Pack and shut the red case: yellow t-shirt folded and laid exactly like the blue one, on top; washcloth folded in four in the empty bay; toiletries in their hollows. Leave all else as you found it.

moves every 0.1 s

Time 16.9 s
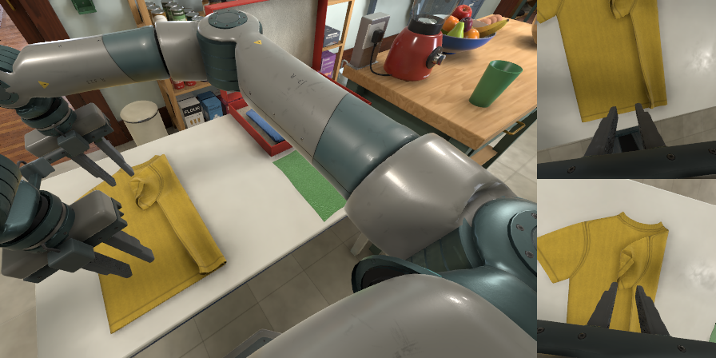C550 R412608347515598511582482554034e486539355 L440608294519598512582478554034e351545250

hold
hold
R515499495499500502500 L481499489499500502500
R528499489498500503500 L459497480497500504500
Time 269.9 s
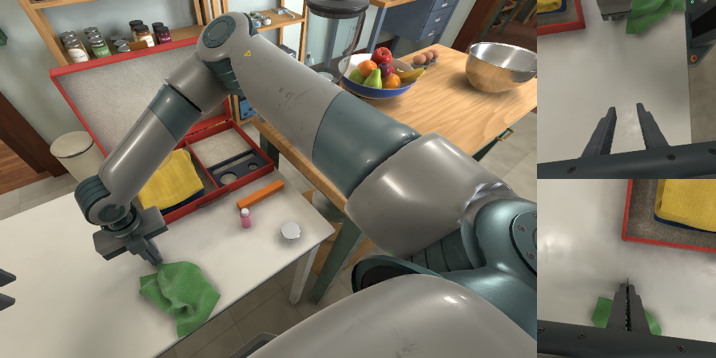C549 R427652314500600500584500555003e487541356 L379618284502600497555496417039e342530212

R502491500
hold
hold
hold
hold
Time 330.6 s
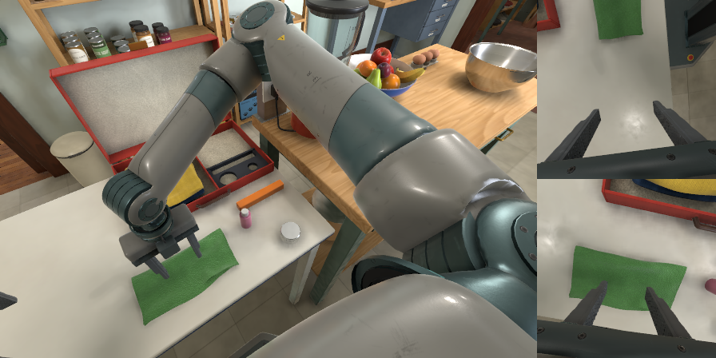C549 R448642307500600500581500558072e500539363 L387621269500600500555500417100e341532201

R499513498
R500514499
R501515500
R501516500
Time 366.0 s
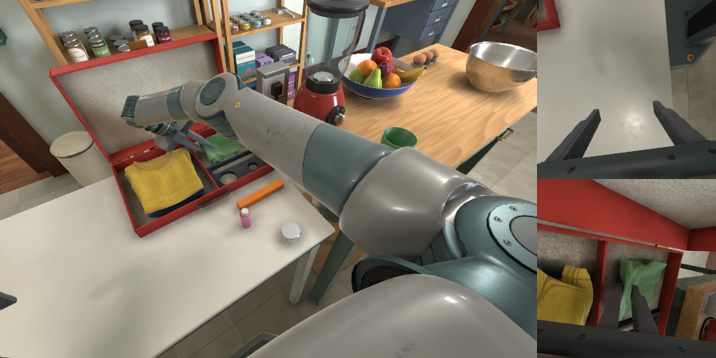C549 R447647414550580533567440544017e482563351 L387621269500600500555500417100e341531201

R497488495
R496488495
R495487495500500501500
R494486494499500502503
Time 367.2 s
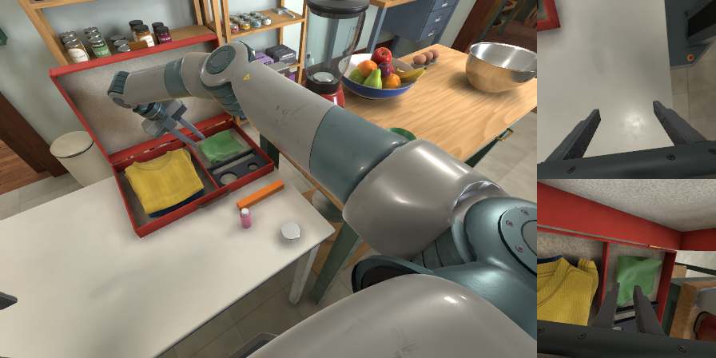C549 R441634411542587528572450548030e486552355 L387621269500600500555500417100e341531201

R505484497493500510500
R506483498493500510503
R506484497493500510500
R507483498493500510503
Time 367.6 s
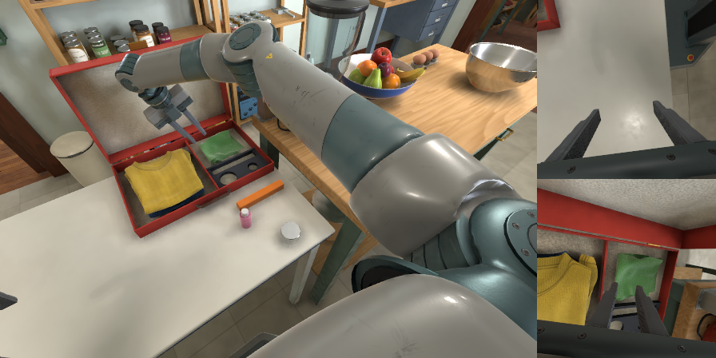C549 R442630410532592521577462551036e496546361 L387621269500600500555500417100e341531201

R508483498493500510500
R510483498493500510504
R511482499493500510500
R512484500494500509500
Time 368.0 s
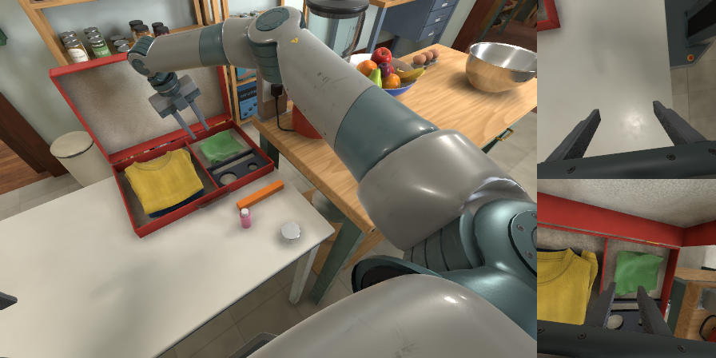C550 R445624410522597515580474554040e506541366 L387621269500600500555500417100e341531201

R510488500
R507493500497500504500
hold
R502498499
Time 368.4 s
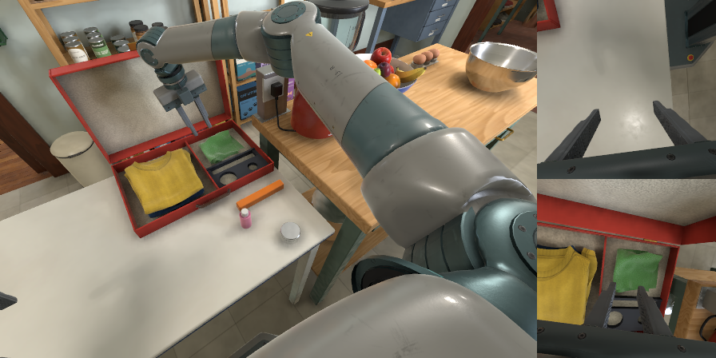C550 R447622410517598511581479554040e512540368 L387621269500600500555500417100e341531201

R501499499500500500500
hold
R503499498500499500500
R509499494499494500500
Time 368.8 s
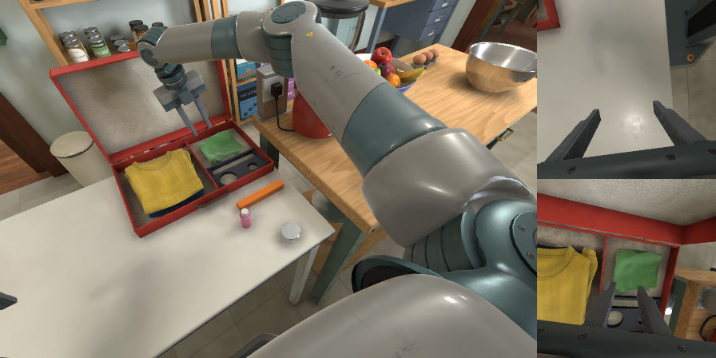C550 R447622410517598512581479554040e512540368 L387621269500600500555500417100e341531201

R515499490497487501503
R521500486496482501500e529494508
R524500484495479501500
R525501482495478501500
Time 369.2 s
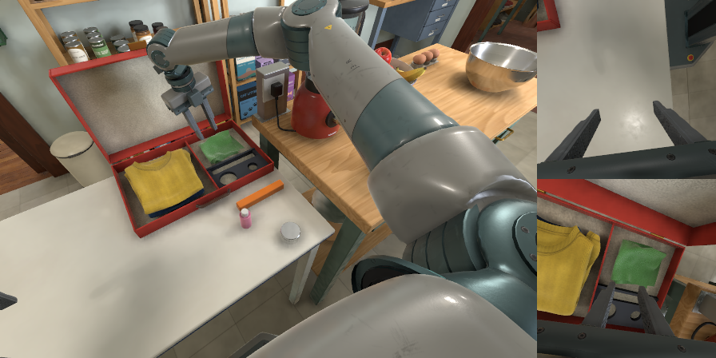C550 R453622405514598511569482570043e521538371 L387621269500600500555500417100e341531201

R525502481495478501500
R525502481495478501500
R525502480495478501503
R526502480495478501500
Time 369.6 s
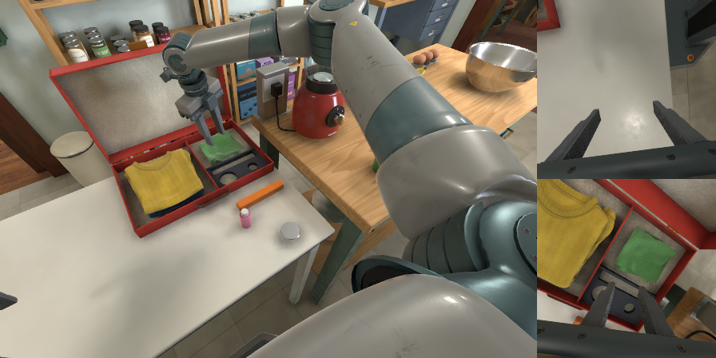C550 R460623400511599509550487585046e532537373 L387621269500600500555500417100e341531201

R526503479495478501500
R526503478495479501500
R526503478495479501500e530501502
R527503476495478501500e531500501
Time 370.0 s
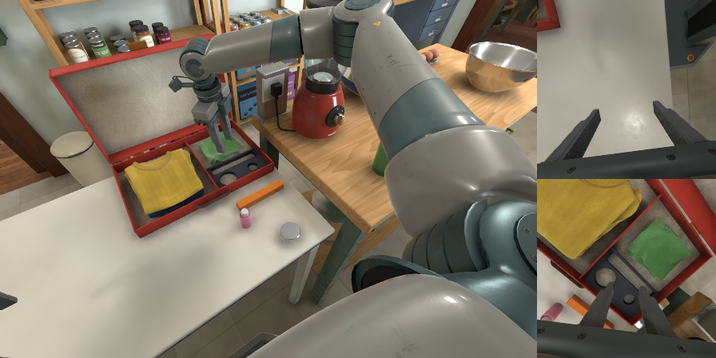C550 R468625393508600506529492595046e543538374 L387621269500600500555500417100e341531201

R528504475496478502500
R530505473496477502500
R531506471497477502503
R532506470497477502500
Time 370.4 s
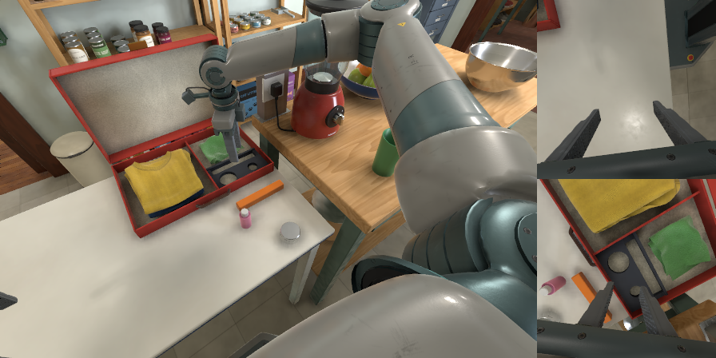C550 R477626385504600504504496600049e555538374 L387621269500600500555500417100e341531201

R531507470497477502500
R530507471497478502500e532504496
R528508472497478502500
R525508475497478501500
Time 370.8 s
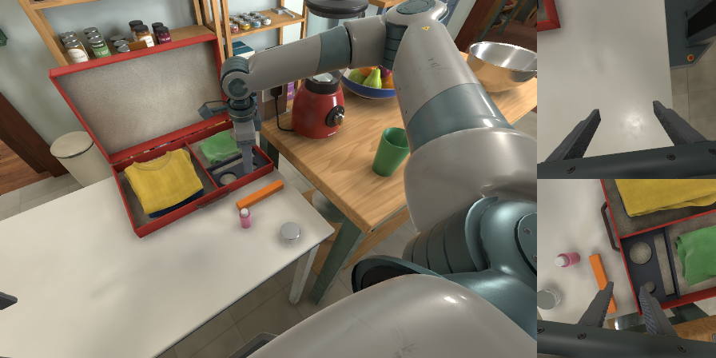C549 R486629376501600502480498598049e566540372 L387621269500600500555500417100e341531201

R521509477497478501500
R517510481498481501500
R514511484499485501500
R512511486499488500500
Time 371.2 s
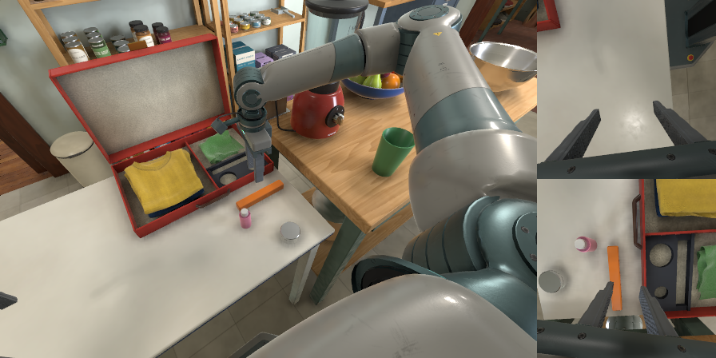C549 R491632370500600500460500592049e573542371 L387621269500600500555500417100e341531201

R510511486500490500500
R509512488500491500500
R508513489500491500500
R506514492500491500500
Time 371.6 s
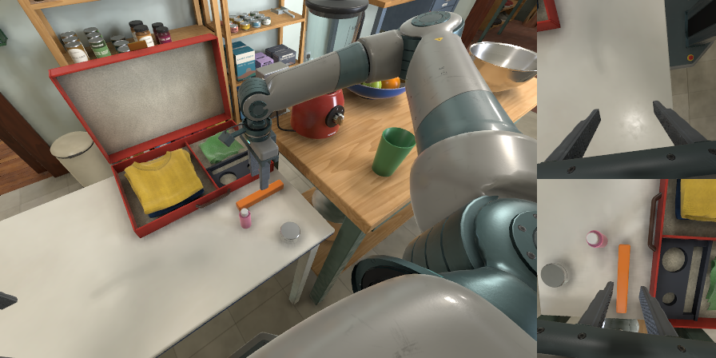C549 R494636366500600500451500587049e575544371 L387621269500600500555500417100e341531201

R504514494500491500500
R503510496500493500500
hold
R501502499
